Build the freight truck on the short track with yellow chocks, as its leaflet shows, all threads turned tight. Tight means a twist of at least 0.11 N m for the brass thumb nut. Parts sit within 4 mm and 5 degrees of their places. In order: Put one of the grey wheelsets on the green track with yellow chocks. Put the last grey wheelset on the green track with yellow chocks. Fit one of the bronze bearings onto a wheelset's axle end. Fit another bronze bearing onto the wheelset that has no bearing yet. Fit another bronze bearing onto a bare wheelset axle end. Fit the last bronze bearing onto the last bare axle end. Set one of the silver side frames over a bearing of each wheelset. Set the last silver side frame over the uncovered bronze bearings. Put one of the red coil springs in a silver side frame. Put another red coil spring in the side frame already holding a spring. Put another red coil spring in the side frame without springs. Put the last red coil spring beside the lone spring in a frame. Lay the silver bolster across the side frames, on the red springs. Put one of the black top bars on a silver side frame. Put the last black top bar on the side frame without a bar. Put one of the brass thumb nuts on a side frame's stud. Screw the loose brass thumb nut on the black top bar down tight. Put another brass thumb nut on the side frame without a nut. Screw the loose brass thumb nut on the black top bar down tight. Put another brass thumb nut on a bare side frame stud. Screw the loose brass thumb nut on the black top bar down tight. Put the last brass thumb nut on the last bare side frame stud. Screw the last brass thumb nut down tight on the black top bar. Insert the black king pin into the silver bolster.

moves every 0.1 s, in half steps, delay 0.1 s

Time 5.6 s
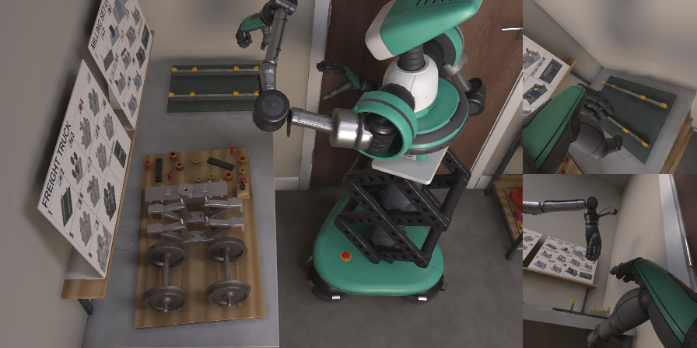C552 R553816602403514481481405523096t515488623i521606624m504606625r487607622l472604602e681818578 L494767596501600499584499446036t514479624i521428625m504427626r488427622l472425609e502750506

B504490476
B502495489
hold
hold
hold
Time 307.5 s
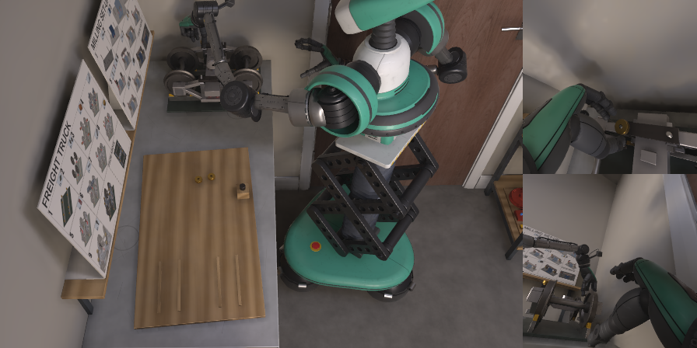C552 R529802611402515488483404524096t515488623i521606624m504606625r487607622l472604602e661800600 L441789618500600500559500419034t516480625i523431625m506431625r490460566l479461560e479768521

L533498491t500496500
L535498510t501497500
L535500523i501507499
L529500528i501511498
L521500532i500510499e506488526
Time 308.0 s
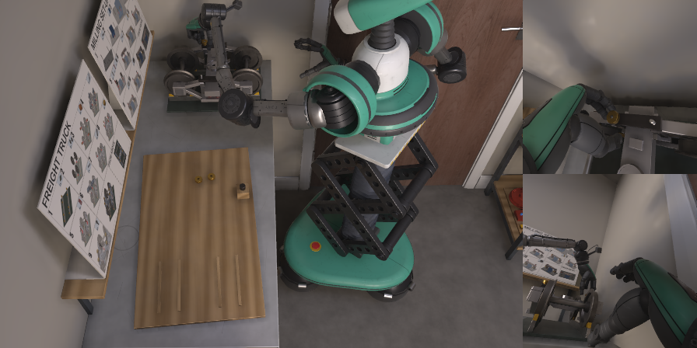C552 R529802611402515488483404524096t515488623i521606624m504606625r487607622l472604602e661800600 L447789618500600500560500420034t515476624i524425626m506428626r490460566l479461560e480769520

L499500536i500503500m501507499
L476498534i500499500
L467500511i500497500m500501500
L468500487
L466500476
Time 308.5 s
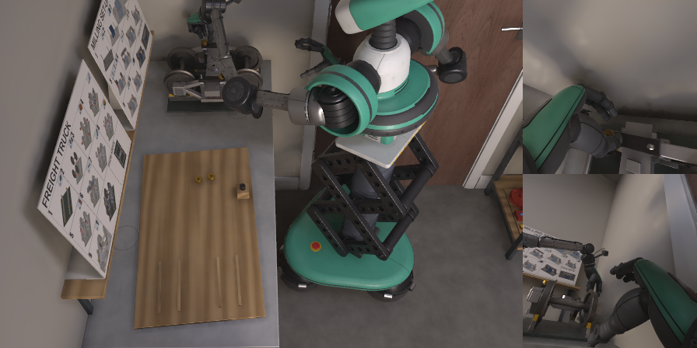C552 R530802611402514488483404524096t515488623i521606624m504606625r487607622l472604602e661800600 L445789625501600500559499419030t518477625i524432625m507432625r490460566l479461560e481765527

L465500473m500499500
L484500471t492494499
L510502475t493492499
L525502493t498496499
L526502508t501500500
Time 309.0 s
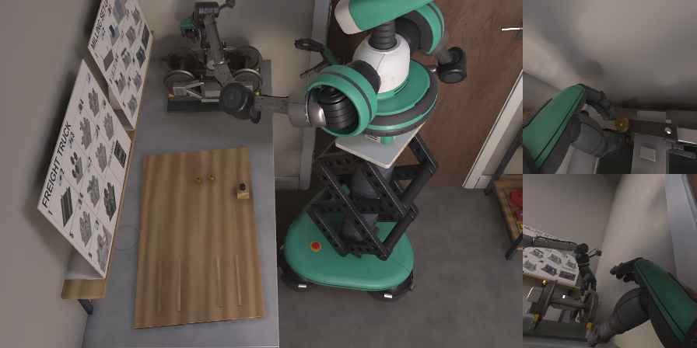C552 R529802610402515488483404524096t515488623i521606624m504606625r487607622l472604602e661800600 L443789619500600500559500419028t513474624i524431625m507431625r490460566l479461560e480768522

L517500510
L507500505
hold
Lt501501500
L500498503
